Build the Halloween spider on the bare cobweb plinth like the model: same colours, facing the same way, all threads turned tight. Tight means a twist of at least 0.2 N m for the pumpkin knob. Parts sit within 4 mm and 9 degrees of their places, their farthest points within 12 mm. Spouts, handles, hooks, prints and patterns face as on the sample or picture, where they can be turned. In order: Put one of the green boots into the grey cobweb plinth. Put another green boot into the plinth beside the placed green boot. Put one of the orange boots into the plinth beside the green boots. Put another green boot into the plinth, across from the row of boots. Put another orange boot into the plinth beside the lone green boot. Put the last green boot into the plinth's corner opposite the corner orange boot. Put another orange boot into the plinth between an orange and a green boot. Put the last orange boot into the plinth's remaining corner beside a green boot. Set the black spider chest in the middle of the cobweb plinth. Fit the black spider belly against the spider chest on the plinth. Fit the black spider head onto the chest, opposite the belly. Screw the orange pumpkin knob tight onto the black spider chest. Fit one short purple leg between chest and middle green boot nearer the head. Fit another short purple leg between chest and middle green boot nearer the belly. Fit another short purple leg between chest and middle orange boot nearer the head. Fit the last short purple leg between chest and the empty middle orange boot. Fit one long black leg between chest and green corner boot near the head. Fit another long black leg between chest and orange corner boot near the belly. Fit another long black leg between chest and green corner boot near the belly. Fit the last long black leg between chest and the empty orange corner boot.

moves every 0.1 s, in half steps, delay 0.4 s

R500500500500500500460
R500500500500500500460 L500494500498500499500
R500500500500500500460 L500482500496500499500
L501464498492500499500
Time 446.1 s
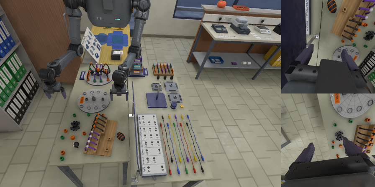C547 R370718432500600500600500508094e387671521 L483709428500600500400500492094e504664516

L501446496486500497500
R500500500500500500460 L502428494480498495500
R500500500500500500470 L500412494477498494500
L503404492477498494500
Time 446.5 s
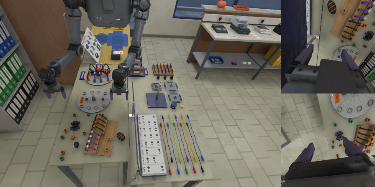C547 R370718432500600500600500508092e387671521 L483706428500600498400500492094e505664516

L503400491474500495500
L504402482474500495500
L504410472476498496500
L506420451477498494500
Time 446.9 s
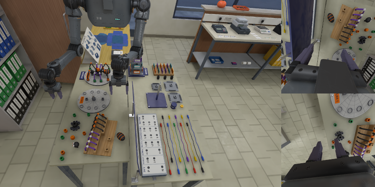C547 R370718432500600500600500508040e387671520 L483689427504598482400503490094e508665518

L511428434475500493500
L514432422479500495500
L513436422488500498500
L511438421
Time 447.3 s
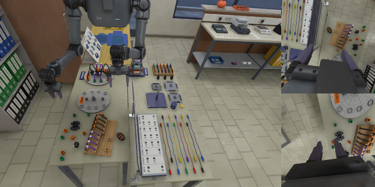C547 R370718432500600500600500508040e387671520 L484668422508593463401504489094e514663514

L513438422497500501500
L513438422
L512438424
L512438424
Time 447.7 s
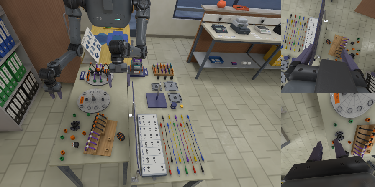C547 R370718432500600500600500508040e387671521 L487653405511587452401506488094e516655502

L514438424
L512444430
L510454440
L507466456
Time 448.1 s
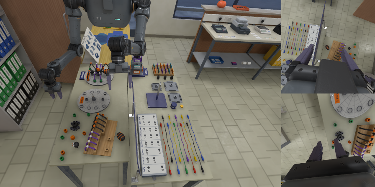C547 R370718432500600500600500508040e387671521 L490639387511587451401505488094e511640489

L504476472
L503488486
hold
L501500498
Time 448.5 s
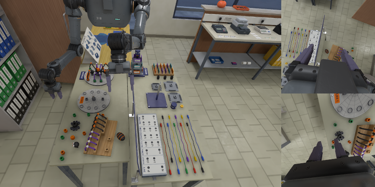C547 R370718432500600500600500508040e387671521 L492628373511587451401505488094e509621479

hold
L500500500
hold
R496498494497500503500
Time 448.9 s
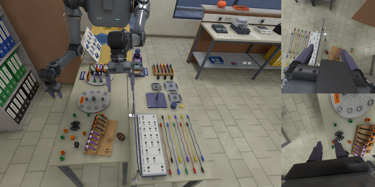C547 R370718432500600500600500508040e387671521 L492625370511587451401505488094e508615477

R491496484494498506500
R483492475490496509500
R478488467486494514500
R473486457481494519500
R469482449478492520500
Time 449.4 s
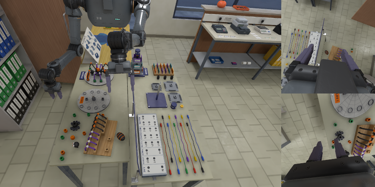C547 R370718431499600499600501508040e387671521 L492625370511587451401505488094e508615477

R469478444475488523500
R471476439471486524500
R473474438468482525500
R478472437467478527500
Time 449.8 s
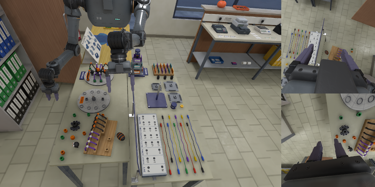C547 R365715424489599488599513512040e381670520 L492625370511587451401505488094e508615477

R483472441467474527500
R488476445467470527500e428472505
R495484454468466525500e421464506
R499492466471460522500e421460508
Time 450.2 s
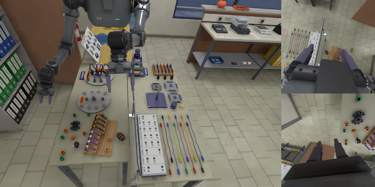C547 R359710411474590466593534517040e369668520 L493625370511587451401505488094e508615477

R505504480476456519500e422454511
R507518498481454519500e421448513
R504530518486452516500e423442515
R496544541492450510500e424434518
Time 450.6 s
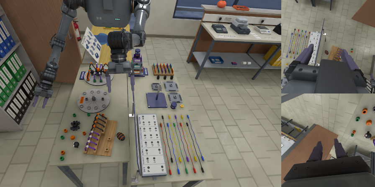C547 R356705398468572439578557525040e354661520 L492625370511587451401505488094e508615477

R486554563500450506500e428428519
R474562586507452505500e433424523
R459564611512456502500e437418522
R444560631519458500500e443414523
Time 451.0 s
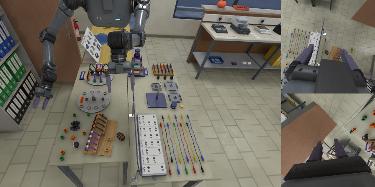C547 R357708397483558420557572540040e337650523 L493625370511587451401505488094e508615477

R429552649525462496500e449412525
R418542662530468494500e457412525
R407528675534472493500e464412525
R399512685536478494500e470410525
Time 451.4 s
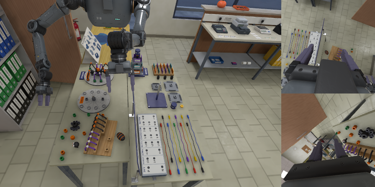C547 R352721416510561421537572560040e322633527 L493625370511587451401505488094e508615477

R391498695538486494500e477410528
R391482697538492494500
R390472692537496498500
R383486682531494513500
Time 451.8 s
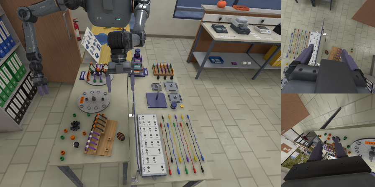C547 R334731452531575441521555581040e312613533 L493625370511587451401505488094e508615477

R378504667525490530500e497468516
R384504654522488535500e498480518
R394492639520486533500
R408482624520486528500
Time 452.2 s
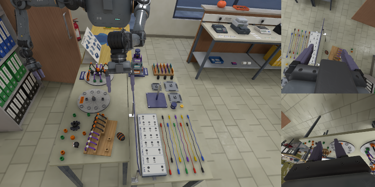C547 R309727496537587467516529594040e308595539 L492625370511587451401505488094e508615477

R423478604517488525500
R439478584514490520500
R452480564512492515500
R465482545507494509500
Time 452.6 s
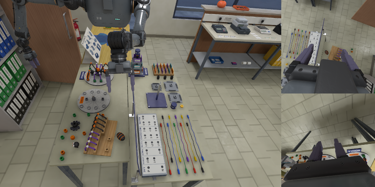C547 R284727531517598486503514599040e307589542 L492625370511587451401505488094e508615477

R483490526505496504500
R494496511
hold
hold
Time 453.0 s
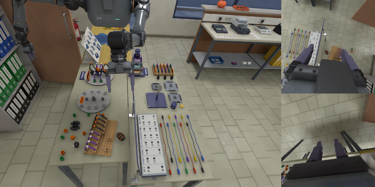C547 R269722551502600498493502600040e308586543 L492625370511587451401505488094e508615477

R501502498
hold
hold
B500500501
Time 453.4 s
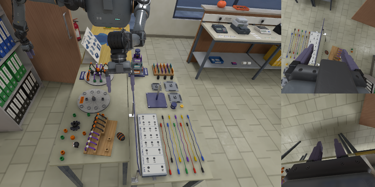C547 R267720554501600500492500600040e308586543 L492625370511587451401505488094e508615477

B499499507
B499499515
B499498523
B498497530
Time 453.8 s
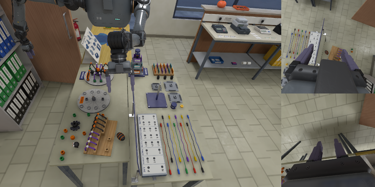C547 R267720554501600500492500600040e308586543 L493625370511587451401505488094e508615477

B497496538
B496496545
B496495552
B496494557
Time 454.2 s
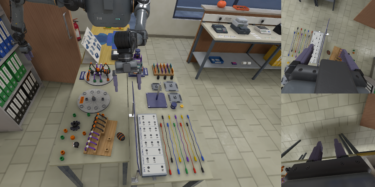C547 R267720544501600500486500599040e308586537 L502625373513587452402505483094e511615480

R498500499499500502500 B496494563
R500500500 B495493568
B495493572
B495493574
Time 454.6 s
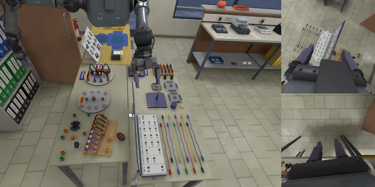C547 R269720519501600500472500596040e311586519 L527625384520587454405505468094e520615490

B495492577
B494492579
B494492580
B494492581
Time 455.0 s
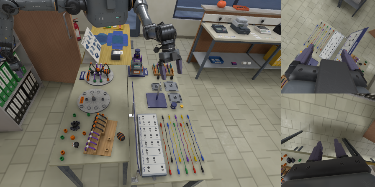C547 R279720482500600500452500588040e320586492 L561625406529587460414505449094e530615507

B495492579
B495492578
B495493576
B495493572
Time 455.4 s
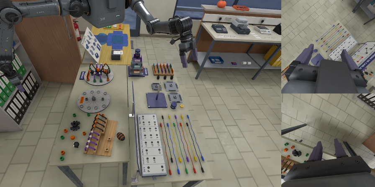C547 R301720444500600500432500573040e337586463 L592625439539587468430505429094e538615529

B495493568
B495494564
B496494559
B496495553
